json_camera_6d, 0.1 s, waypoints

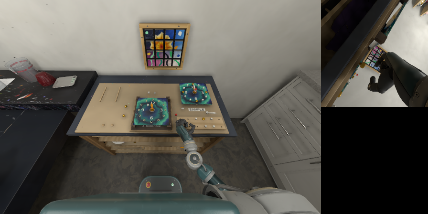R 163 85 645, 51 -66 56, -86 -42 29, 19, tips 17 23 106, 17 71 107, 6 44 74, -10 40 66, -21 39 59. Base. Head 0 54. Camera 1454, 0 -59 -81
{"arm": {"position": [0.163, 0.085, 0.645], "rotation": [-0.043, 0.627, 0.778, -0.860, -0.420, 0.291], "gripper": 0.019, "thumb": [0.017, 0.023, 0.106], "index": [0.017, 0.071, 0.107], "middle": [0.006, 0.044, 0.074], "ring": [-0.010, 0.040, 0.066], "little": [-0.021, 0.039, 0.059]}, "base": [0.000, 0.000, 0.000], "head": [-0.001, 0.941]}

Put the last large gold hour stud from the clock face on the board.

{"arm": {"position": [0.164, 0.077, 0.642], "rotation": [-0.141, 0.701, 0.699, -0.830, -0.469, 0.303], "gripper": 0.020, "thumb": [0.017, 0.023, 0.106], "index": [0.017, 0.071, 0.107], "middle": [0.006, 0.044, 0.073], "ring": [-0.010, 0.040, 0.066], "little": [-0.022, 0.040, 0.058]}, "base": [0.001, 0.001, 0.001], "head": [0.000, 0.941]}
